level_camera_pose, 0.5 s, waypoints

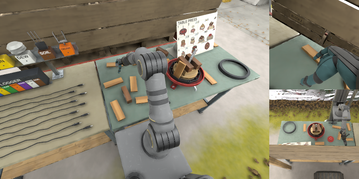R -132 591 612, -36 93 -6, -35 -8 93, 43, tips 13 1 105, 13 75 106, 5 37 62. Base. Camera 637, 0 82 57, 100 0 0
R467648403464593494465492593043t500500500i500500500m500500500 B500500500

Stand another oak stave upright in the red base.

R476645382473596487457500590038t500504500i500499500
